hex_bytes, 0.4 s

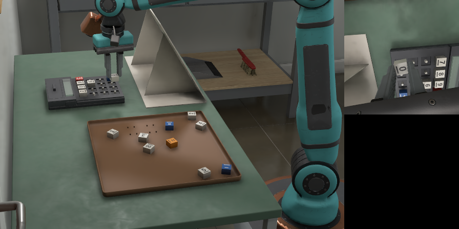R -161 690 1584, 0 100 0, -92 0 -38, 22. Base. Camera 791, 1 46 89, 100 -2 0

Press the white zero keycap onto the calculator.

7237C091D80080C935FFF800800800
